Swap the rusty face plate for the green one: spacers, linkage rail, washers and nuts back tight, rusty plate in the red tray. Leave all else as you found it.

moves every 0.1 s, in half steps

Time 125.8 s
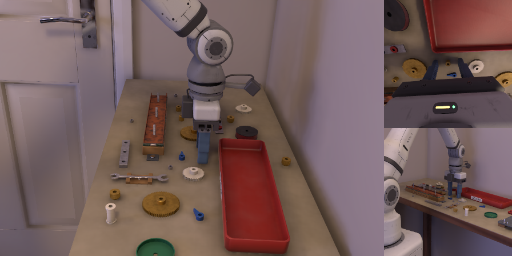C528 R509609431500600500503500400050e440493411

hold
R500492500
R500480500
R500460500500486500500
R499440502500462500500
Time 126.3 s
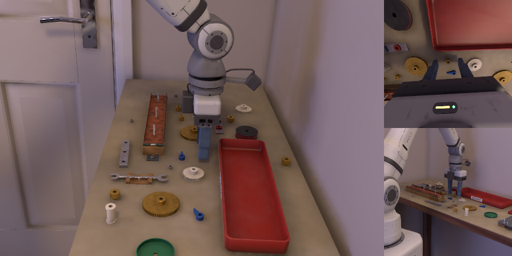C528 R509605431500600500507500400050e438491410

R489434514500436500500
R468444536500418500500
R449464558500410500500
R439484570500412500500
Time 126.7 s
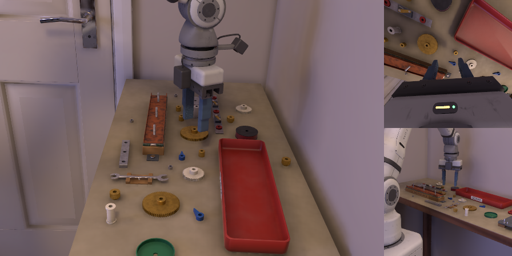C528 R504595436500600500550500414050e429486411

R435496577500416500500
R433500579502418501500
R435500577502420501500
R438504572500420500500
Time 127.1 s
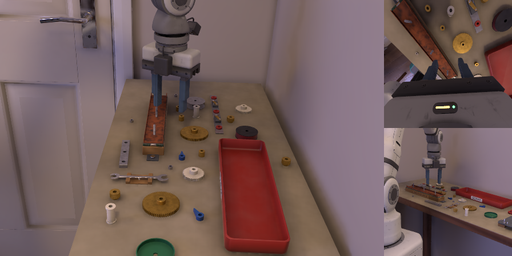C528 R489594454500600500594500465050e422483417

R453518555500430500500
R476538527500452500500
R496548507502476501500
R500542500502490501500
